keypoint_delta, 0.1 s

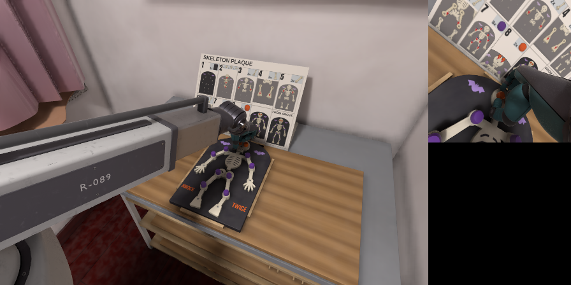R 60 585 651, 0 100 -1, 44 1 90, 6, tips 18 29 104, 18 65 104, 6 35 84, -8 31 76, -18 32 67. Base. Camera 1382, -4 66 75, 100 6 0

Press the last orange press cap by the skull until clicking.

R500498500497499496501499504t500500500i500499500m500500501r500500501l500501502 B500500500
